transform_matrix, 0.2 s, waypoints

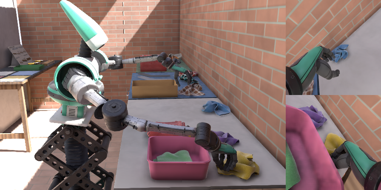R 649 -449 29, 11 8 -99, 81 56 14, 0, tips 13 44 122, 22 50 126, 4 51 125, -12 51 122, -27 53 109. L 612 345 178, 20 -4 -98, -96 18 -20, 45, tips 15 -17 124, 21 -77 125, 4 -77 125, -12 -77 121, -28 -79 110. Base. Camera 349 -1437 600, 0 96 -27, 100 0 -2
right matrix: -0.569 0.815 0.112 0.649 0.822 0.563 0.083 -0.449 0.005 0.140 -0.990 0.029; gripper: 0.000; thumb: 0.013 0.044 0.122; index: 0.022 0.050 0.126; middle: 0.004 0.051 0.125; ring: -0.012 0.051 0.122; little: -0.027 0.053 0.109
left matrix: -0.184 -0.963 0.199 0.612 -0.983 0.180 -0.039 0.345 0.002 -0.203 -0.979 0.178; gripper: 0.045; thumb: 0.015 -0.017 0.124; index: 0.021 -0.077 0.125; middle: 0.004 -0.077 0.125; ring: -0.012 -0.077 0.121; little: -0.028 -0.079 0.110
base: 0.000 0.000 0.000

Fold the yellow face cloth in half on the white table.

right matrix: -0.568 0.815 0.113 0.651 0.823 0.562 0.082 -0.447 0.004 0.140 -0.990 0.023; thumb: 0.014 0.045 0.122; index: 0.023 0.050 0.126; middle: 0.004 0.050 0.125
left matrix: -0.185 -0.963 0.199 0.612 -0.983 0.180 -0.039 0.345 0.002 -0.203 -0.979 0.178; gripper: 0.044; ring: -0.012 -0.078 0.122
